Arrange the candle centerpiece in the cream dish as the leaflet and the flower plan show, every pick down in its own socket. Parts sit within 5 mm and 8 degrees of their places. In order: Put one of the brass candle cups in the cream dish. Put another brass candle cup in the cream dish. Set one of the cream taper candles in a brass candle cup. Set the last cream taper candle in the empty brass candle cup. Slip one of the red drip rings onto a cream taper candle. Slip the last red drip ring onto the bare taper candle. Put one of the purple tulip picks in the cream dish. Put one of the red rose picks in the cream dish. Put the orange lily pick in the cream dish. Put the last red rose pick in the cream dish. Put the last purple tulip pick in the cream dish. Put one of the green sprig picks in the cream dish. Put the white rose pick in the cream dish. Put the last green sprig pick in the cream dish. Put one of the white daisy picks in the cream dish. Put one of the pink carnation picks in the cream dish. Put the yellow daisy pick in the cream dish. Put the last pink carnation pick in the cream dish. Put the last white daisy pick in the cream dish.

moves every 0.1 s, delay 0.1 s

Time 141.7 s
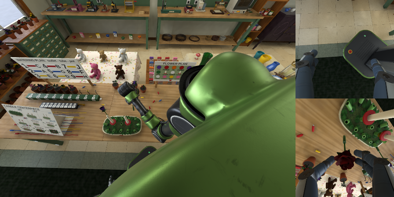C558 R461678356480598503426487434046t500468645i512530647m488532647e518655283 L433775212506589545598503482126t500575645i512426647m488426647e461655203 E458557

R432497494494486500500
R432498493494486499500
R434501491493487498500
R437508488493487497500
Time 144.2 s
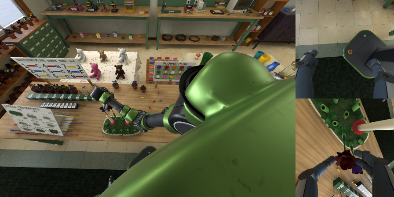C558 R417690346486597483449478417046t500468645i512530647m488532647e492644295 L434775212506589545598503482126t500575645i512426647m488426647e461655203 E458557

R501507495
R501507495
R501507495
R501507496
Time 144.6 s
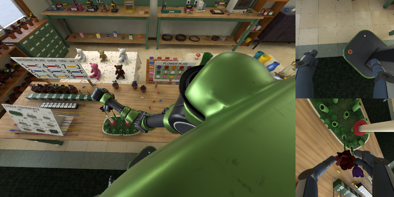C558 R417692346486597483449478417046t500468645i512530647m488532647e493645294 L434775212506589545598503482126t500575645i512426647m488426647e461655203 E458557

R501506496
R501506496
R501506496
hold
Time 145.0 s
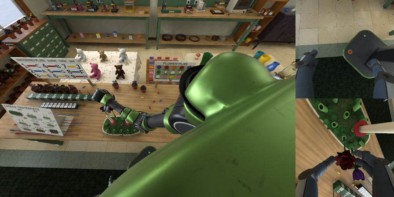C558 R418694345486597483449478417046t500468645i512530647m488532647e493645293 L434775212506589545598503482126t500575645i512426647m488426647e461655203 E458557

R501502497
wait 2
Rt500504499i500496499m500496499
Rt500499500i500499500m500499500
Rt500498500i500502500m500502500
Rt500498500i500503500m500503500
Rt500497500i500505500m500504500
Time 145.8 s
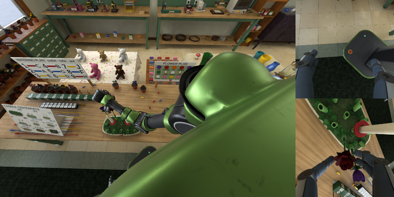C558 R418695345486597483449478417048t500466645i512531647m488533647e493646293 L434775212506589545598503482126t500575645i512426647m488426647e461655203 E458557

Rt500493500i500509500m500507500
Ri500507500m500505500
hold
hold
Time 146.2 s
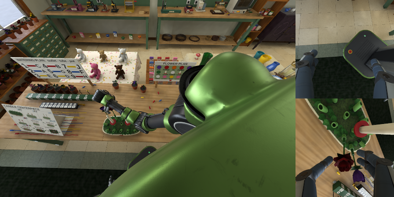C558 R418695344486597483449478417060t500461645i512538647m488539647e493646293 L434775212506589545598503482126t500575645i512426647m488426647e461655203 E458557

Rm500501500
R499493501
R498481505
R501470510501501500500
R510465512502503501500
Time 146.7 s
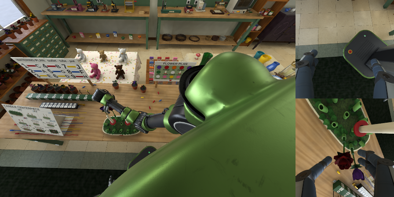C558 R418693345486597483449478417063t500459645i512540647m488540647e493645294 L434775212506589545598503482126t500575645i512426647m488426647e461655203 E458557

R525468512503506502500
R543475511504509503500
R558483509505512503500
R566491506506513503500
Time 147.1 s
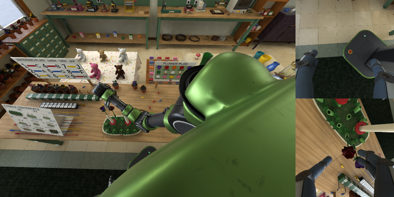C558 R425682350482597487445479420063t500459645i512540647m488540647e497647294 L434775212506589545598503482126t500575645i512426647m488426647e461655203 E458557

R569496504505514502500
R569500502504514501500
R569501501504514501500
R569502501504514500500
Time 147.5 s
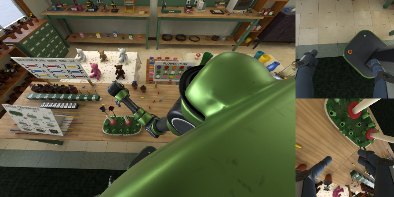C558 R447679353477597496433481428063t500459645i512540647m488540647e512653288 L434775212506589545598503482126t500575645i512426647m488426647e461655203 E458557

R569502501503514500500
R569501501502514499500
R569500501502514499500
R569500501501515498500
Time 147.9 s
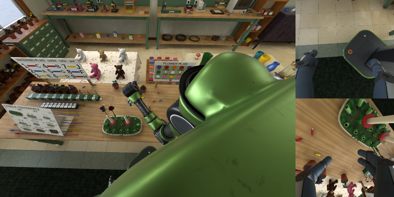C558 R471679354476597503422483440063t500459645i512540647m488540647e525656278 L433775212506589545598503482126t500575645i512426647m488426647e461655203 E458557

R569500501501515498500
R569500501500515497500
R569500500500516497500
R569500500500516497500
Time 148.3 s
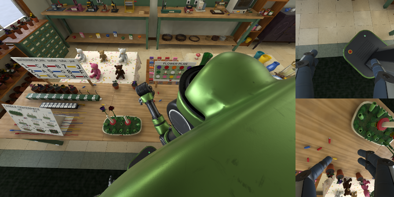C558 R495679355479597508413484454063t500459645i512540647m488540647e532656270 L433775212506589545598503482126t500575645i512426647m488426647e461655203 E458557

R569500499500516497500
R569500499500516497500
R570500498499517497500
R570500498499517497500
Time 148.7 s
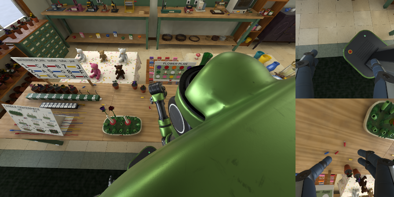C558 R518679356483598511405486472063t500459645i512540647m488540647e533656264 L433775212506589545598503482126t500575645i512426647m488426647e461655203 E458557

R570500499499517497500
R570499499500517496500
R570499499500517496500
R570500498500516496500
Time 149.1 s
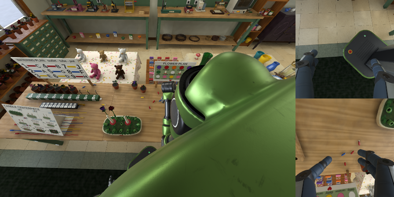C558 R545678355488598513401489494063t500459645i512540647m488540647e530656265 L433775212506589545598503482126t500575645i512426647m488426647e461655203 E458557

R570500498500516497500
R570500497500516497500
R570500497499516497500
R571500497499515497500
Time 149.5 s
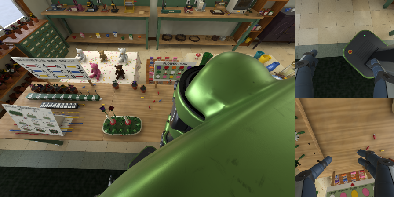C558 R566678355493599515401491511063t500459645i512540647m488540647e530656270 L433775212506589545598503482126t500575645i512426647m488426647e461655203 E458557

R571500497499515497500
R571500498499515497500
R570500498499516497500
R570500499499516497500
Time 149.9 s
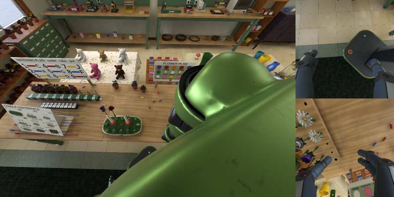C558 R590678354498599515404494528063t500459645i512540647m488540647e535656279 L433775212506589545598503482126t500575645i512426647m488426647e461655203 E458557

R570500499500516497500
R570501500500516497500
R570503500500516497500
R570505500499516498500
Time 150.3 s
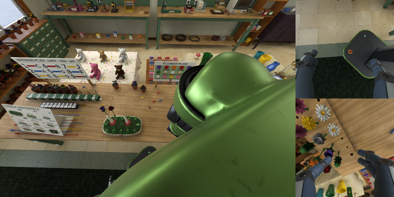C558 R613678354503599514411496546063t500459645i512540647m488540647e546653289 L433775212506589545598503482126t500575645i512426647m488426647e460655203 E458557

R568509499499517498500
R565516499499517498500
R555522499500515498500
R540527499500511498500
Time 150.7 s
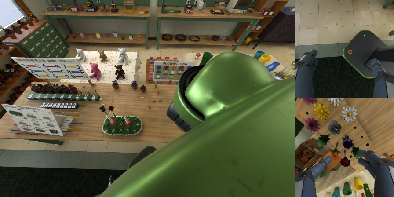C558 R637682354507599512422498563063t500459645i512540647m488540647e559648298 L433775212506589545598503482126t500575645i512426647m488426647e460655203 E458557

R523523499500506498500
R510515499
hold
hold
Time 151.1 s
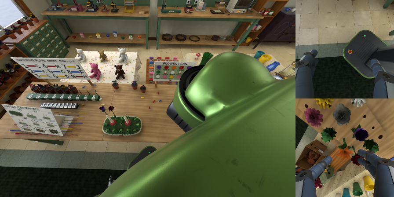C558 R647689354510599510428500570063t500459645i512540647m488540647e566644301 L433775212506589545598503482126t500575645i512426647m488426647e460655203 E458557

hold
R501509499
R502518499
R502525499
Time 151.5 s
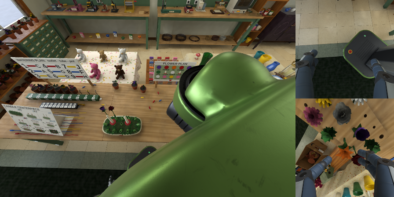C558 R648690354510599511429500570063t500459645i512540647m488540647e566644301 L433775212506589545598503482126t500575645i512426647m488426647e460655203 E458557

R501525498501501500500
R500518498
hold
hold
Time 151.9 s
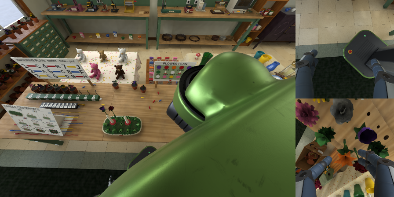C558 R648698354510599511429500570063t500459645i512540647m488540647e566644301 L433775212506589545598503482126t500575645i512426647m488426647e460655203 E458557

hold
hold
Rt500505500i500495500m500495500
hold
Rt500505500i500495500m500495500
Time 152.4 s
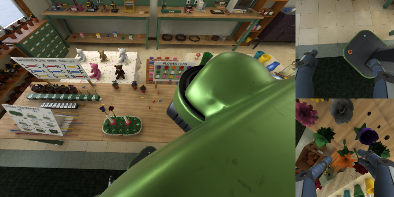C558 R648699354510599511429500570059t500461645i512538647m488538647e565644301 L433775212506589545598503482126t500575645i512426647m488426647e460655203 E458557

Rt500505500i500495500m500495500
Rt500505500i500495500m500495500
Rt500505500i500495500m500495500
Rt500505500i500495500m500495500
Rt500499500i500494500m500499500
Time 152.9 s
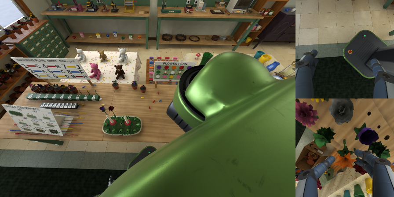C558 R648699354510599511429500570047t500468645i512531647m488532647e565644301 L433775212506589545598503482126t500575645i512426647m488426647e460655203 E458557

Rt500502500i500498500m500498500
Rt500506499i500497499m500496499
Rt500510498i500495498m500493498
Rt500510498i500494498
R500494498i500493499m500492499
R500482498i500493499
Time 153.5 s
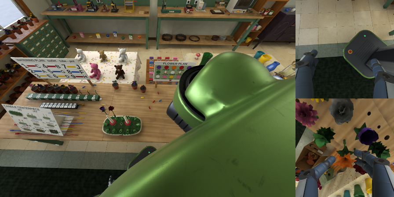C558 R648699354510599511429500570044t500469645i512530646m488531646e565644301 L433775212506589545598503482126t500575645i512426647m488426647e460655203 E458557

R500470498
R499461498499499500500
R496452497498498499500
R491444496497495498500
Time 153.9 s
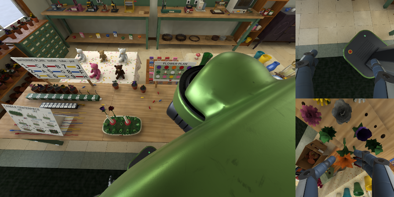C558 R648690354511599511429500570044t500469645i512530647m488531647e566644301 L433775212506589545598503482126t500575645i512426647m488426647e460655203 E458557

R484439494495492497500
R475438492492488496500
R465442489491486495500
R456448487490484495500
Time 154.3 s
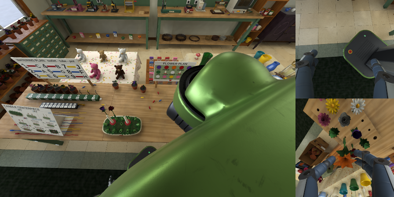C558 R643670353514599507423506564044t500469645i512530647m488531647e564645302 L433775212506589545598503482126t500575645i512426647m488426647e460655203 E458557

R448457486490483495500
R442466485491482496500
R437477485493481498500
R433488487495481500500
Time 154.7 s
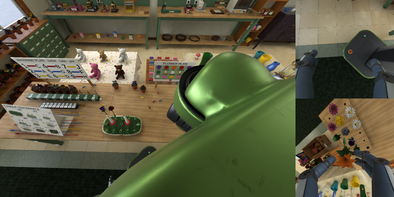C558 R627654349520598499413518546044t500469645i512530647m488531647e555649299 L433775212506589545598503482126t500575645i512426647m488426647e460655203 E458557

R431498490497481502500
R431506493500481504500
R432511496501481506500
R432515498502481507500
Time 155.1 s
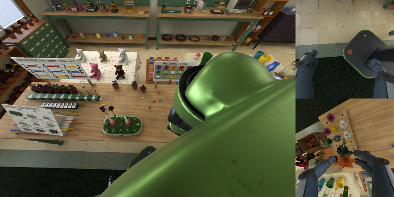C558 R604651346520598499405519525044t500469645i512530647m488531647e542654290 L433775212506589545598503482126t500575645i512426647m488426647e460655203 E458557

R432517501503481508500
R432518502503482508500
R432518504503482509500
R432518505502482509500
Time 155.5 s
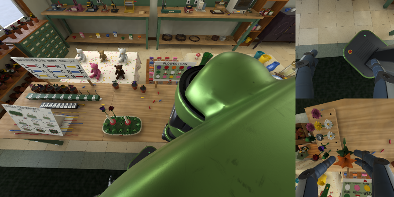C558 R577657347511599506401511501044t500469645i512530647m488531647e532656275 L433775212506589545598503482126t500575645i512426647m488426647e460655203 E458557

R432518506501482508500
R432517507501482508500
R432517507500482508500
R432518506500482508500
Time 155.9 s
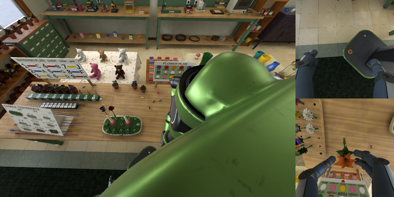C558 R557661350502600508402503483044t500469645i512530647m488531647e530656269 L433775212506589545598503482126t500575645i512426647m488426647e460655203 E458557

R432517506499482507500
R431517506499482507500
R431515506499482507500
R431514506499482507500
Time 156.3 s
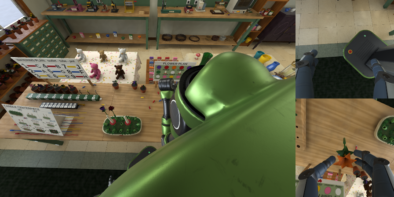C558 R533667353493600507407496463044t500469645i512530647m488531647e531656266 L433775212506589545598503482126t500575645i512426647m488426647e461655203 E458557

R430512506498482507500
R429511505498483506500
R429509504497483506500
R429508502497483506500
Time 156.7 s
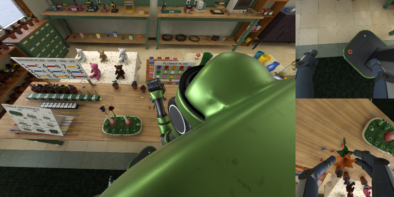C558 R507671356485599502419488443044t500469645i512530647m488531647e531656272 L433775212506589545598503482126t500575645i512426647m488426647e461655203 E458557

R428505501497483506500
R428504500496483505500
R427503498496483504500
R428502497495483503500
